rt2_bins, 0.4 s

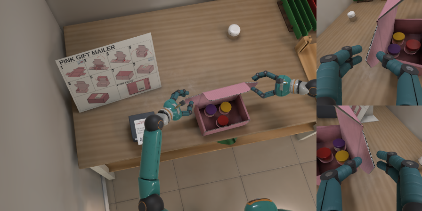R 623 -264 975, 57 65 -51, 82 -51 27, 28, tips 0 -23 146, 12 22 147, -12 22 147. L 660 43 978, 37 -78 -50, -93 -25 -28, 27, tips 0 23 145, 12 -22 146, -12 -22 146. Base. Camera 281 317 2146, 32 -12 -94, -35 -94 0

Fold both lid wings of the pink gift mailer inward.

0 128 132 123 128 128 128 197 128 128 128 128 128 128 128 128 128 128 123 122 128 128 128 198 128 128 128 128 128 128 128 128 128 128 128 128
